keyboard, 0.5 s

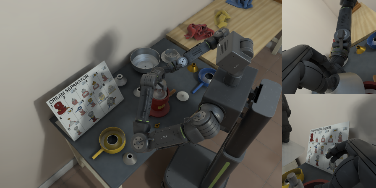R 81 1126 945, -43 45 -78, -90 -24 36, 55, tips 13 5 104, 20 73 105, 5 73 105, -9 34 56, -18 33 50. L 109 1044 899, 14 94 32, -36 35 -87, 3, tips 13 -31 104, 20 -45 105, 5 -46 105, -9 -35 47, -18 -35 43. Base. Camera 2117, 0 80 60, 100 0 0

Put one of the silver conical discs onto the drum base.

L> d3 f38 w4 e1 x3
